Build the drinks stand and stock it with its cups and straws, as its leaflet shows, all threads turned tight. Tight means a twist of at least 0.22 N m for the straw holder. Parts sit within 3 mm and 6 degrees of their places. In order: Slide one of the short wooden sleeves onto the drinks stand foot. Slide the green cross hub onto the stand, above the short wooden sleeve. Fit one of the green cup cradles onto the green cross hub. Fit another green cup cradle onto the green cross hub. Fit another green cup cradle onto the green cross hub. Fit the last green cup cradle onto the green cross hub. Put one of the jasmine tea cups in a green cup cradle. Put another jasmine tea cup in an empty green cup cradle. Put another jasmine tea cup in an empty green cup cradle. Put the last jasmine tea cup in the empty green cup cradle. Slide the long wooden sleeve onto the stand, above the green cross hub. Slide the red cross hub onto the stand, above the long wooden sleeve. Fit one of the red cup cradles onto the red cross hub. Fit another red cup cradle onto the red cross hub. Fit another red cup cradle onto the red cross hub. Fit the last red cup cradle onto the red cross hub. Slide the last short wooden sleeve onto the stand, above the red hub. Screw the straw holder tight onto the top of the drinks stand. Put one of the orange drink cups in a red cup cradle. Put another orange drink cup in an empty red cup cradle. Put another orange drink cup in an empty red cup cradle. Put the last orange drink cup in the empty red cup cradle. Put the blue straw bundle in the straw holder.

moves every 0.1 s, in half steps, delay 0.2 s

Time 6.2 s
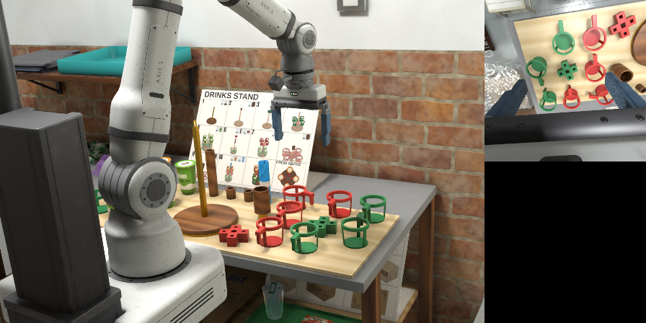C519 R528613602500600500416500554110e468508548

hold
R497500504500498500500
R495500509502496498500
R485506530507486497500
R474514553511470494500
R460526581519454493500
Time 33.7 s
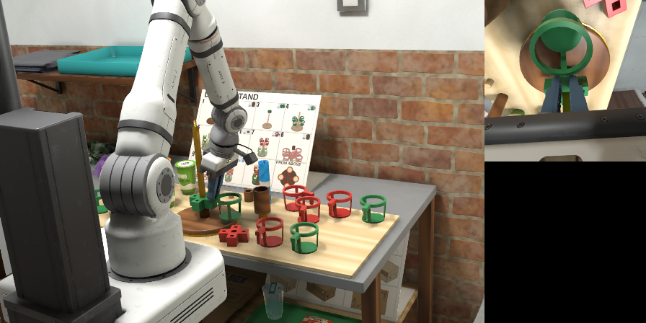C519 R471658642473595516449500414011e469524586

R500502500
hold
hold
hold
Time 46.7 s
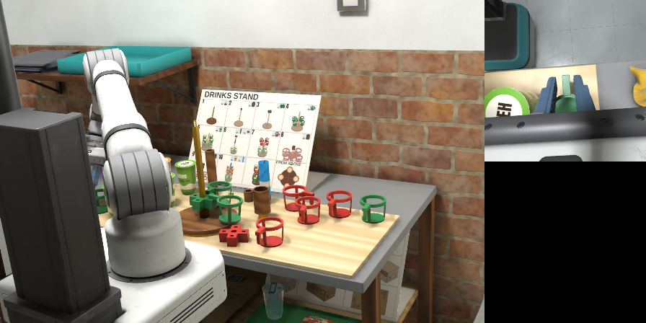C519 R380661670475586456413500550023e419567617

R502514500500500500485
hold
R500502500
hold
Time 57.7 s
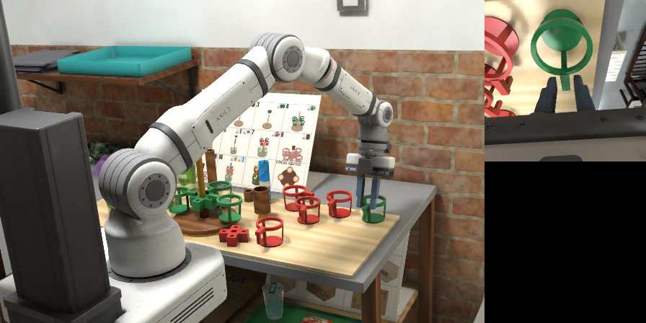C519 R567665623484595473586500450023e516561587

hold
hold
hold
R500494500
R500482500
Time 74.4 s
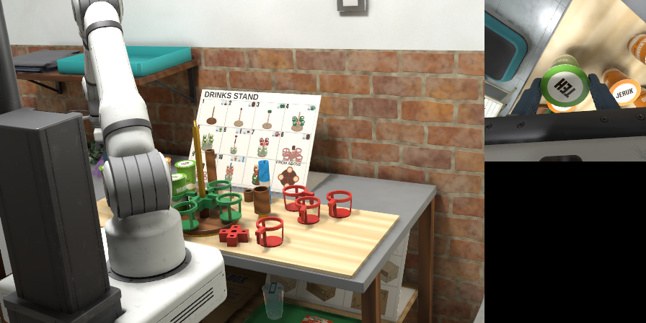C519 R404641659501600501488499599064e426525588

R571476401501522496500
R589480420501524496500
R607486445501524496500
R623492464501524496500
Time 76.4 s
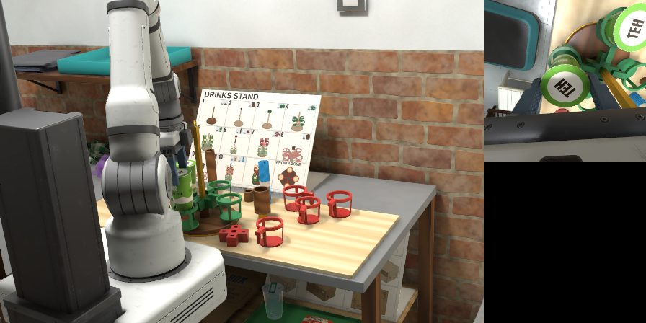C519 R453640628506600503522496597064e448511567

R502536500
R502528500
R500514498504500499500
R499508496506498499511
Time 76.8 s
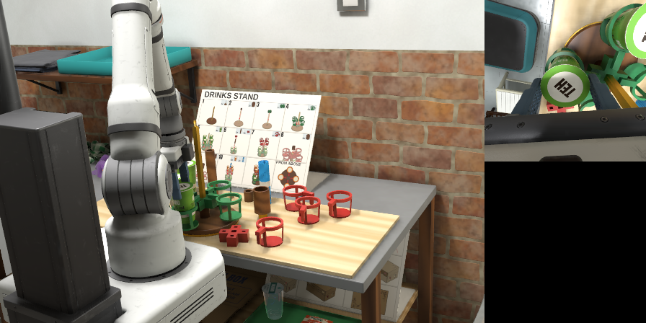C519 R453649628506600502522496597064e448514574

R499504496506498499500
hold
hold
hold
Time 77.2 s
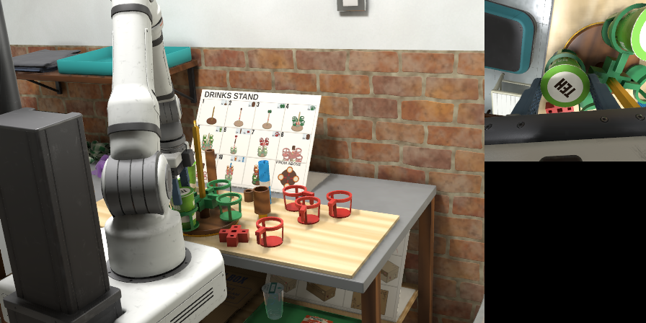C519 R453652628507600506522493597067e448515575

hold
hold
R500492500
R500482500
R499470504
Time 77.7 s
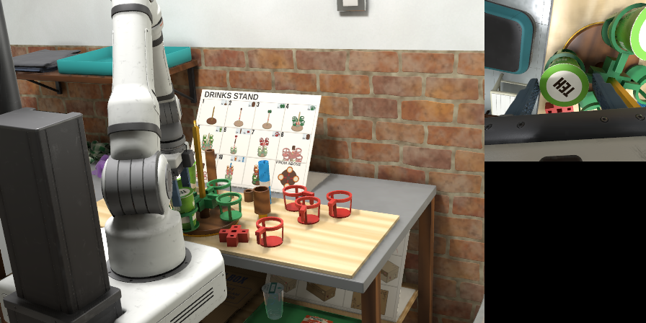C519 R453652628507600506522493597075e448515575

R494462513
R482456538499492496500
R470454568497484491500
R457460597496474489500
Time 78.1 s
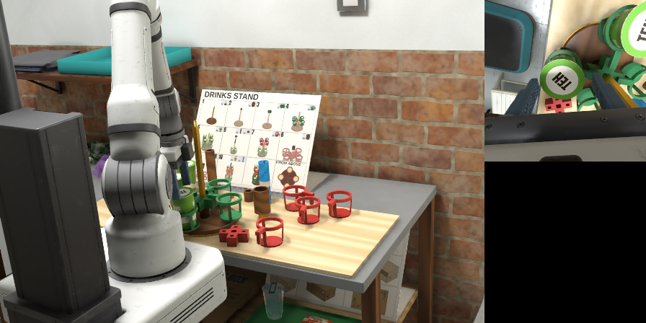C519 R453647629507600506522492597075e447513571

R451472612496466487500
R448482620498460484500
R446488621499458482500
R445492623501454482500
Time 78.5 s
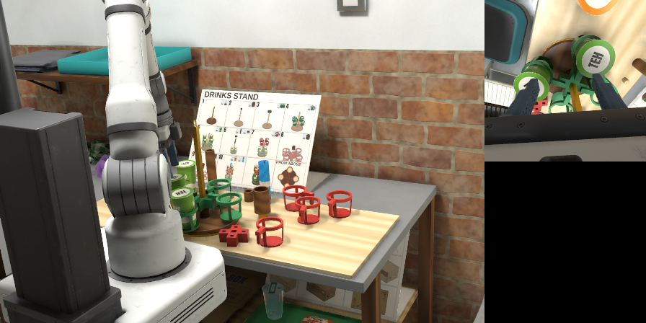C519 R445638646513599505504494600075e443516577

R447496624501448480500
R447500624505444481500
R445502625507444481500
R445506625509446483500
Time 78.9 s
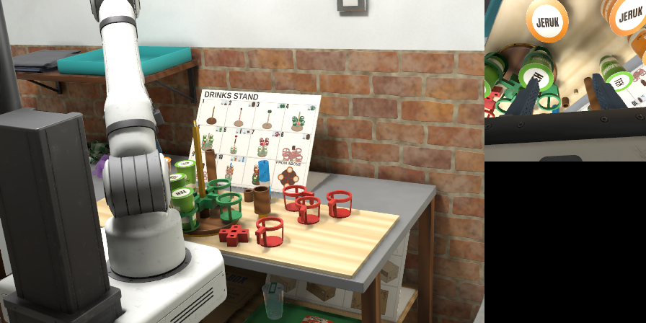C519 R434636672524597511472497596075e434526591

R445510625508450485500
R443516623508454487500
R446520621510458489500
R448526616509462491500
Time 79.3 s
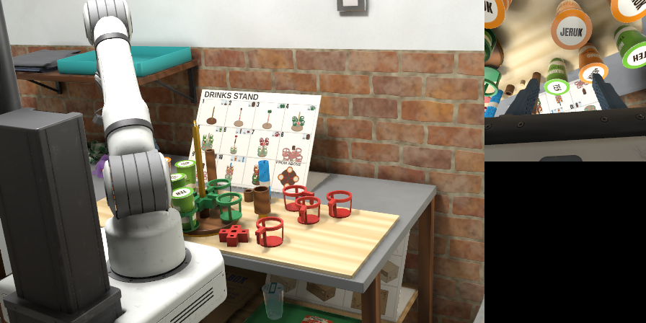C519 R423637697529592525438499578075e427540603

R452532604509468495500
R464536580507478497500
R476536553504486499500
R488530528
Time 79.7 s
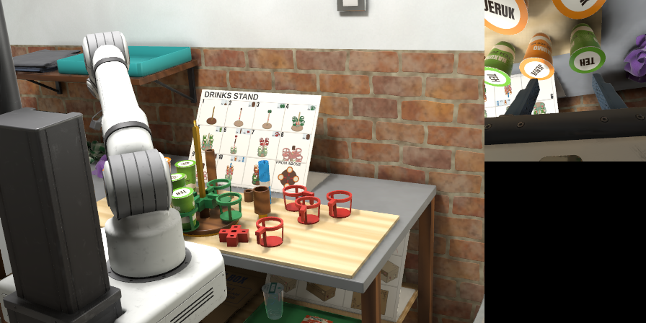C519 R412642720527589536420500559075e421559615

R496524514
R499512504502500500500
hold
hold
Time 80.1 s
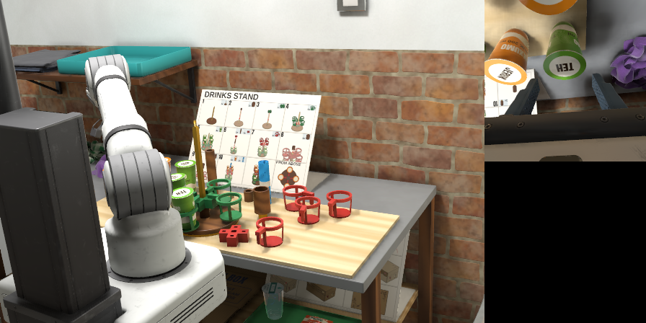C519 R409649728526588539416500554075e419571619

R500500500
R500502500
R500512500
R500522500
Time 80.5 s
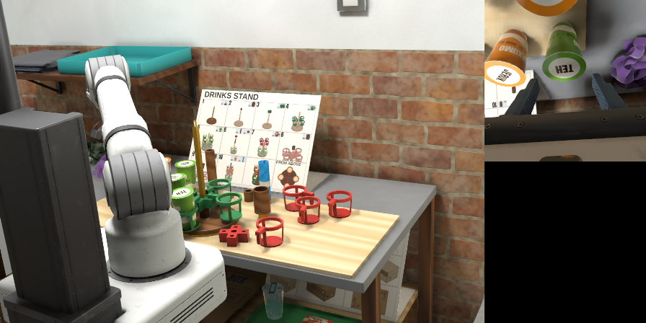C519 R409649728526588540416500554075e419571619

R500534500
R500538500
R500530498
R500516500502500500486
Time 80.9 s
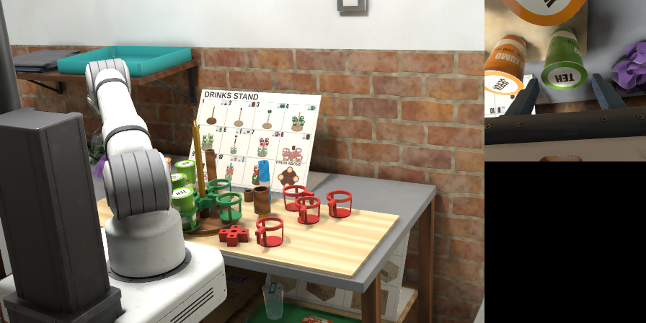C519 R409654728526588540416500555075e419573620

R500506500
hold
hold
hold
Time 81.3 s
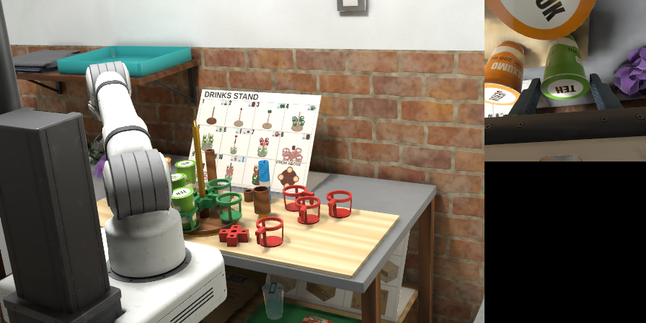C519 R409658728526588541416499554064e419575620

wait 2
R500494500
R500484500
R500462498
R501440492500502500500
R505414479500506500500
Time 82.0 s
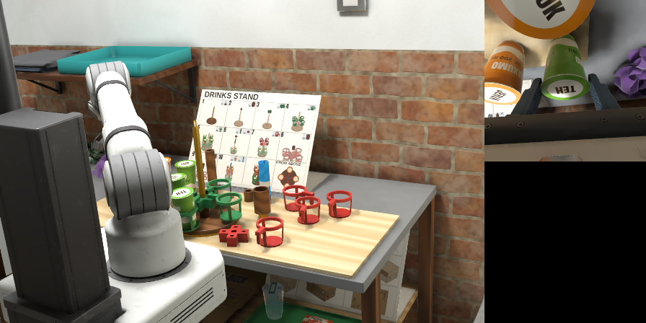C519 R409657728526588541416499554064e419574620

R510398461500512500500
R518398436500520500500
R527412415500528500500
R535430398500538498500
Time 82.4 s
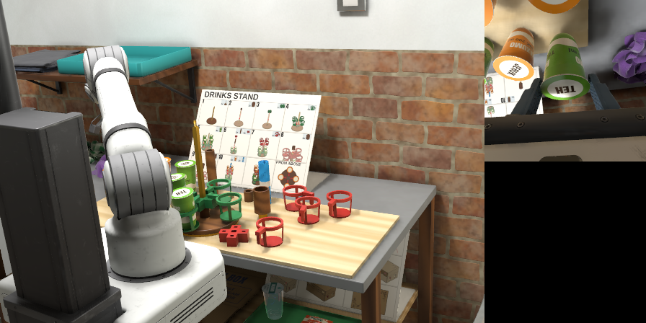C519 R410642724527588539419499558064e420562616

R541444387500544498500
R550458380500552498500
R562466380500560498500
R578476386500568498500
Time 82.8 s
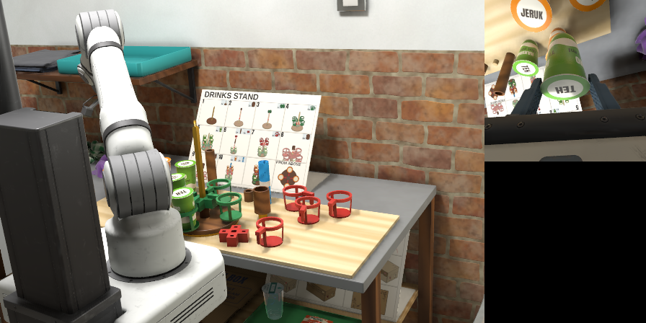C519 R416627704536587532435499576064e422542603

R588484398498574498500
R602494412498574498500
R614502428498570498500
R624512440498564498500
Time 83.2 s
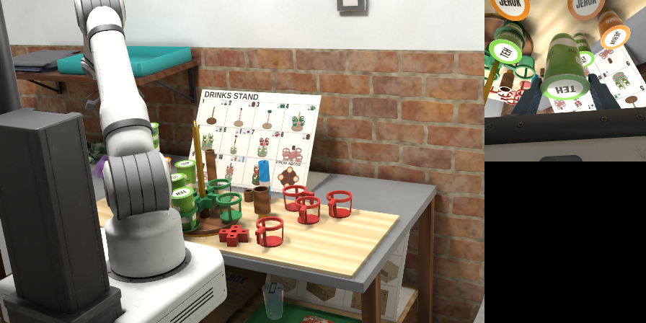C519 R431622682547587513474499597064e427530594

R626520452498558498500
R623530462498550498500
R614538470500542498500
R586540478500528498500
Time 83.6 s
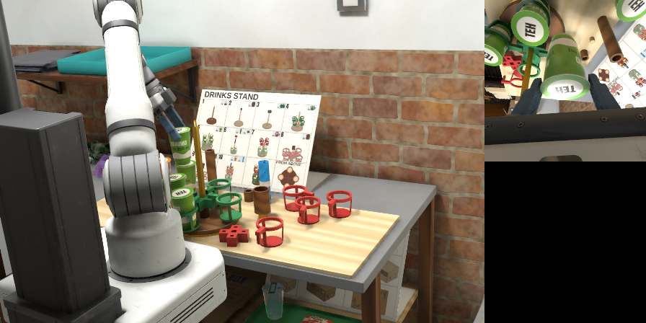C519 R455624669549587490520500598064e437528594

R554538488500516498500
R527532494
R512524498
R504512499500500500500
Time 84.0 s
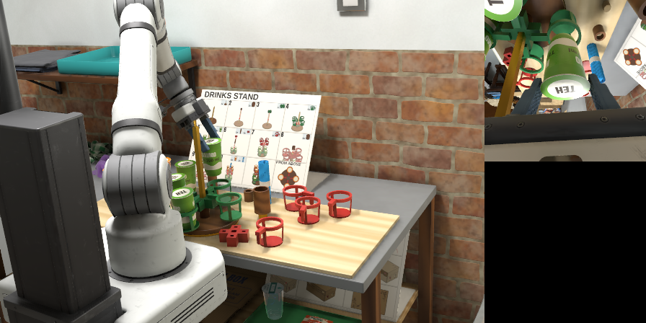C519 R473632664546586480541500591064e446531598

hold
R498498500
hold
hold
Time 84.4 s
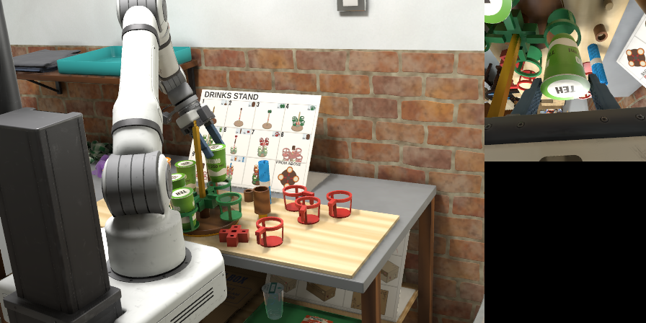C519 R475635664546586479541500591064e447533599

hold
R500506500
R502516498
R502532498
R502540498498502500500
R500546498
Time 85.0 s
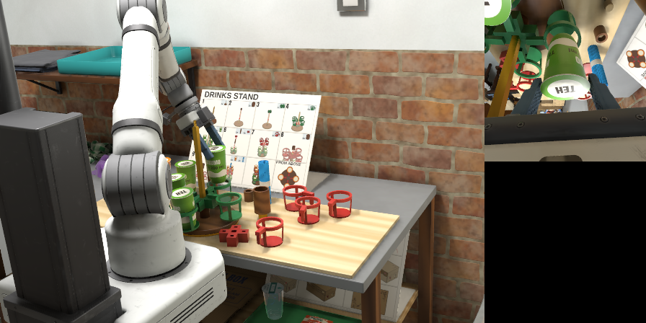C519 R475637664546586479541499591064e447533600

R500544500
R500538498
R502526500
R502516500496500501500
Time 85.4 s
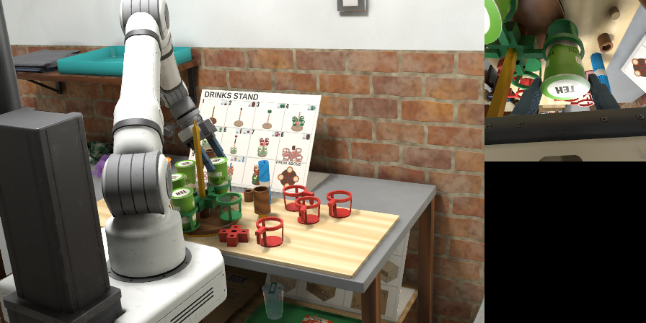C519 R475646664546586478542500591064e447538604

R502508502494500501512
hold
R500502500
hold
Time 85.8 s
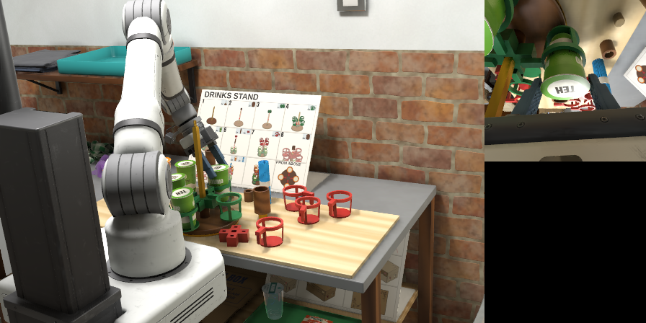C519 R476650664546586476542503591064e448541606

hold
hold
hold
R496492501
R491484505
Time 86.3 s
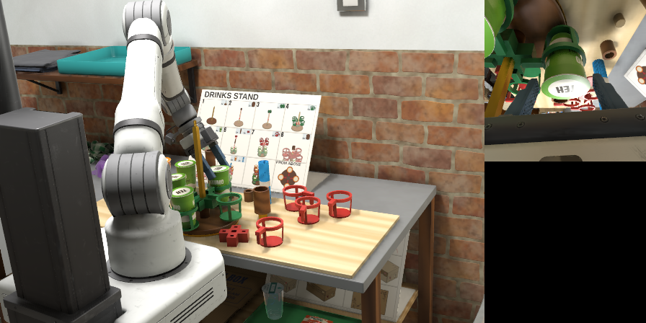C519 R476650664546585476542503591076e448541607

R482470511
R475458520500500502500
R457446544504504511500
R443444570511512520500
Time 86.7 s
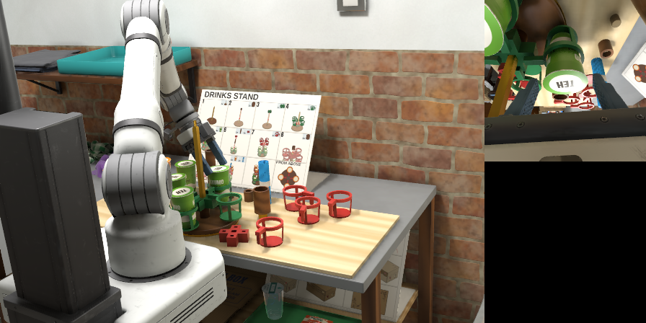C519 R473646666546585476542503591076e447540606

R429462597523522536500
R424490614531528547500
R428518619535526548500
R435538612533522539500
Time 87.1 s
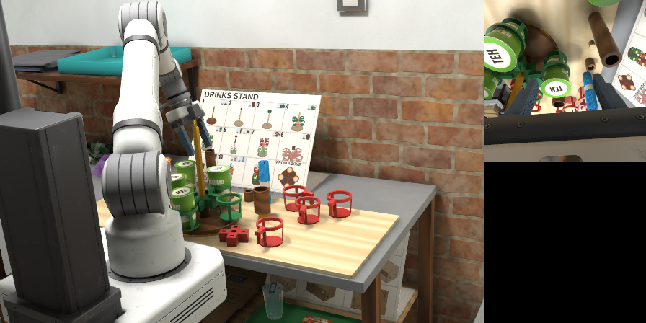C519 R461637681527594482551502586076e445541607

R451550584522516528500
R470556554514510516500
R488550525
R495536509
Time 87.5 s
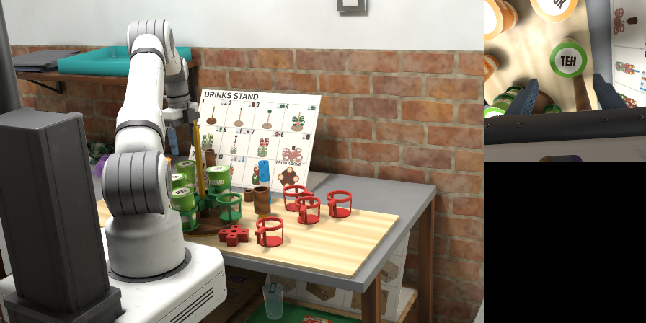C519 R449644701502600498562500578076e447552614

R498518502502500500500
R500508500
hold
hold
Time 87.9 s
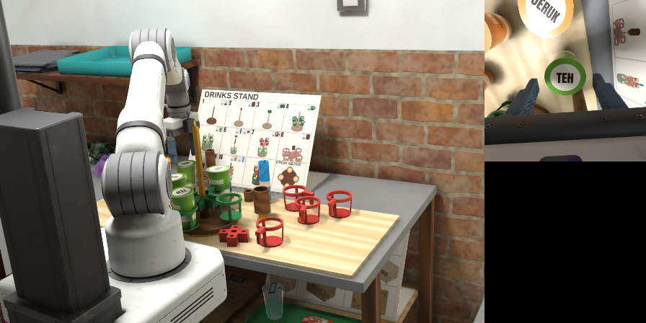C519 R448651703501600500563500578076e447557617

R500510500
R500520500
R500532498
R500534498
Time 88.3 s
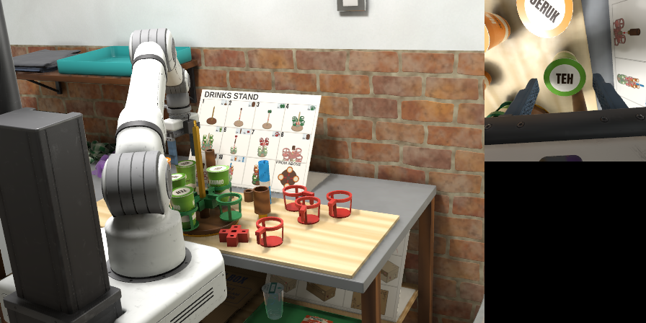C519 R448652703501600500563500578076e447557617

R500526498
R500514500500500500485
R500506500
hold
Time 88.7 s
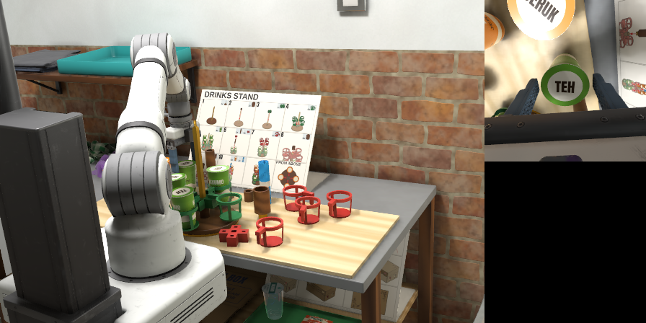C519 R448658703501600500563500578076e447560619

hold
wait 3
R500494500
R500482500
R502452500
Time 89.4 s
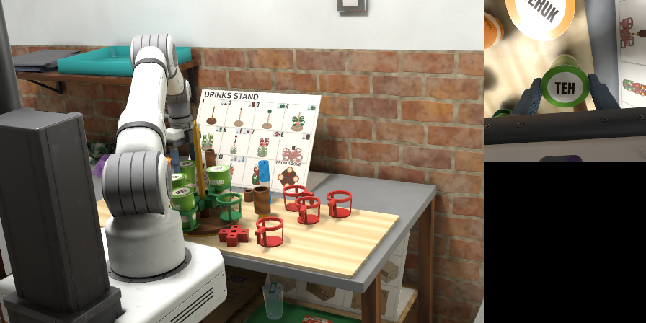C519 R448658703501600500563500578063e447561619

R504422499
R511392496
R518374490
R529364484502502500500
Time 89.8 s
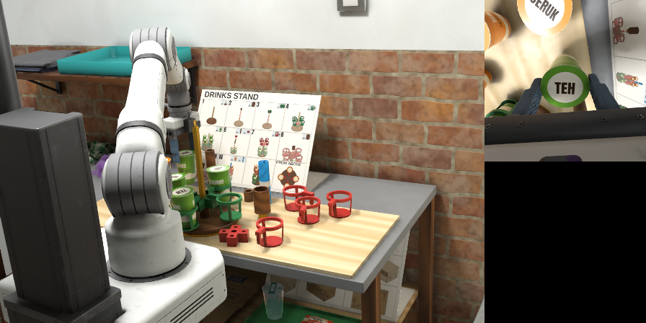C519 R449648703501600500563500578063e447557617

R540366478500504500500
R555374468500506500500
R569384460500506500500
R580396449500508500500
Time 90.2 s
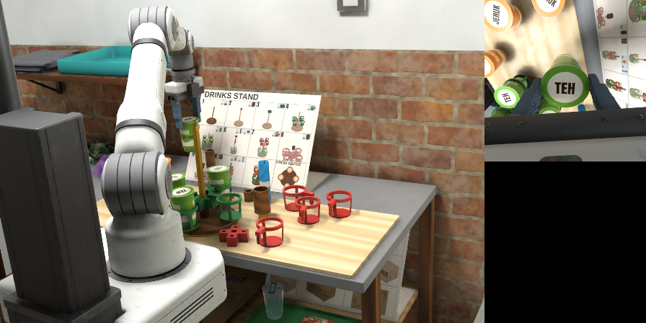C519 R455621699501600500564499576063e450544609

R586408438500508500500
R586428426500512500500
R581446415500514498500
R565474403500516498500
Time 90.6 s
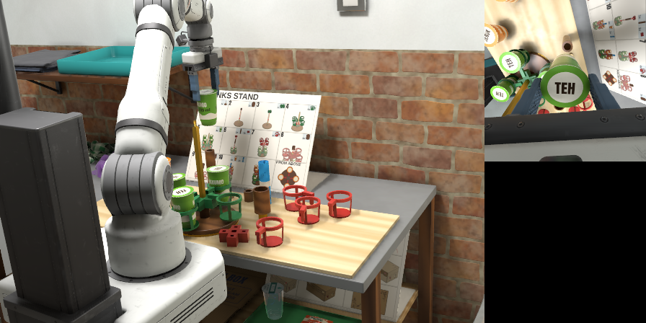C519 R472601688500600501569499573063e456532598

R546502394498514498500
R525530388498514500500
R509548388500512500500
R496566390500510500500
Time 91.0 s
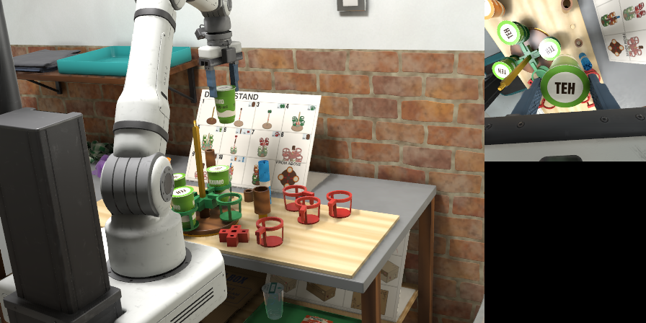C519 R484598668501600501576498565063e460520582

R492578394500508498500
R490592407498508500500
R487600421498506500500
R490594446
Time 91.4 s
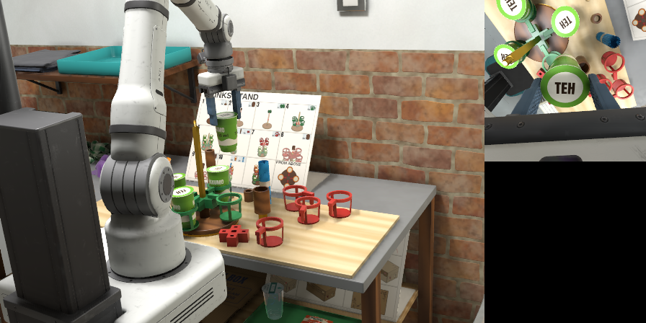C519 R483612646502600502580498560063e458512568

R495582467
R498562486
R499548494
R498524498
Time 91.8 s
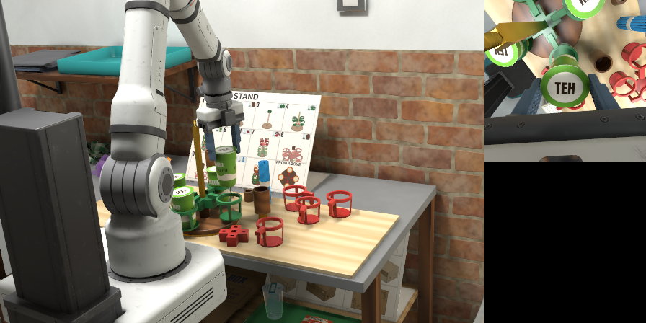C519 R482631636502600501581498558063e459512568

R498508498
hold
hold
R500506500
R502516500
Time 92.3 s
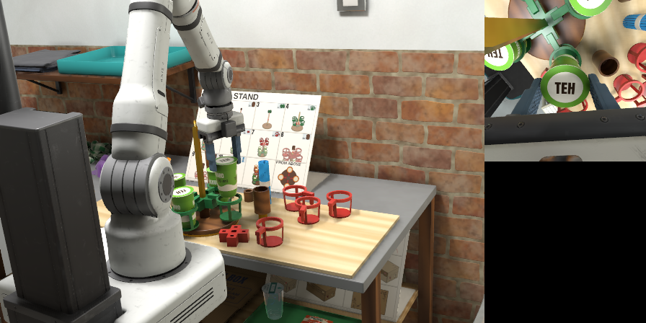C519 R482636636502600501581498558063e460514571

R502532500
R502542500502500500500
R500548498
R500544498
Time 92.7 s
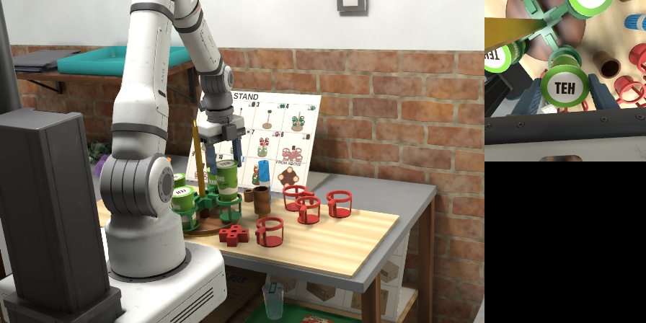C519 R482639636502600501581498558063e461515573

R500536498500502502500
R502526500501502504500
R502516498503500507500
R502508498505500507512
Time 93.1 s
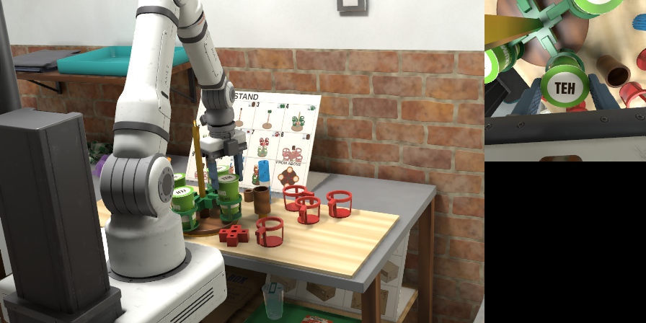C519 R482648636501600501582498558063e463518579

hold
R500502500
hold
hold
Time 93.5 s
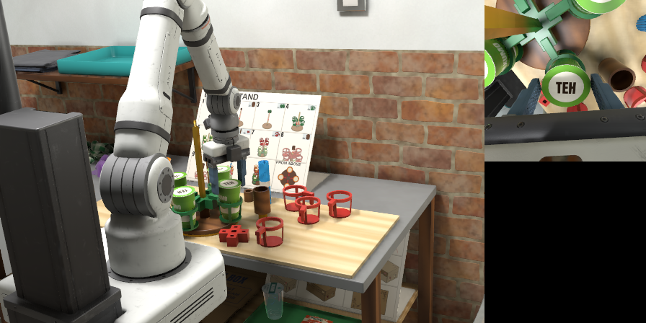C519 R482651636497600504582500557075e465519580

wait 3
R500492500
R500480500500498500500
R502466502498496500500
R502454510496490497500
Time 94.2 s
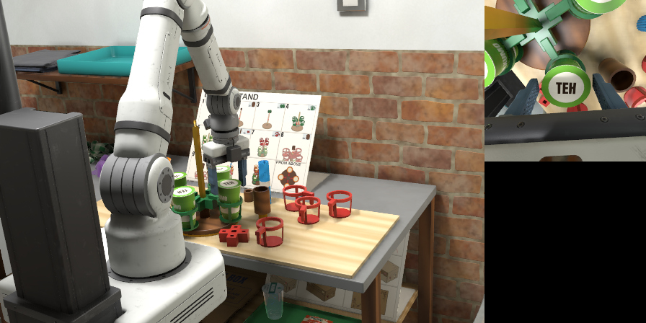C519 R482651636497600504582500557075e465519580

R507446531491476493500
R514444557486458486500
R519458588481440477500
R520476608480428471495
